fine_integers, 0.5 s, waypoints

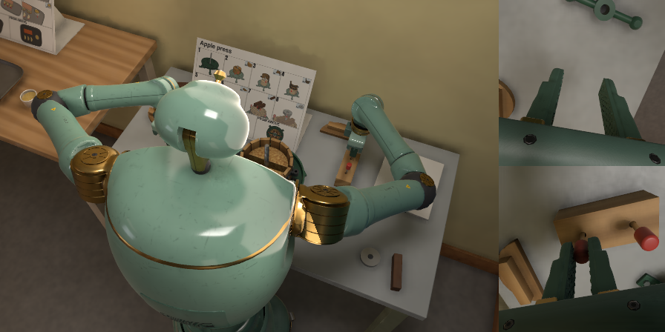R 502 -336 858, 1 0 -100, -98 19 -1, 15. L 376 217 940, -1 1 -100, -97 25 1, 38. Base. Camera -357 -201 2015, 53 13 -84, 21 -98 -2
50176,-33634,85785,-19981,24175,-65,1457,37640,21654,93988,19260,-24794,-164,3811,0,0,0

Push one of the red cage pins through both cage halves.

50141,-33617,90152,-19976,24170,-83,0,40251,24137,92844,19257,-24801,-151,3811,4,-7,0
